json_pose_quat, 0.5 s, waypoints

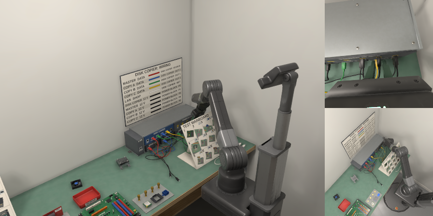R 702 -374 106, 50 0 -87, -1 -100 0, 20. Base. Camera -664 1061 1189, 69 -57 -44, -65 -76 -4
{"arm": {"position": [0.702, -0.374, 0.106], "rotation": [0.001, 0.966, -0.005, 0.259], "gripper": 0.020}, "base": [0.000, 0.000, 0.000]}

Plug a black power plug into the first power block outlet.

{"arm": {"position": [0.690, -0.369, 0.127], "rotation": [0.002, 0.975, -0.004, 0.223]}}
